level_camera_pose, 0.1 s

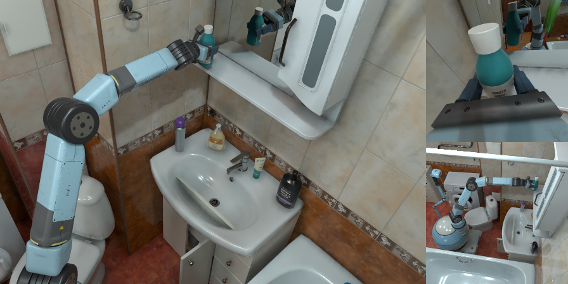R 44 734 1313, 47 29 84, 87 0 -49, 63. Camera 1780, 6 69 72, 100 -9 0
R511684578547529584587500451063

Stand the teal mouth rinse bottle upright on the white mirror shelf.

R516685587547528584587500451054
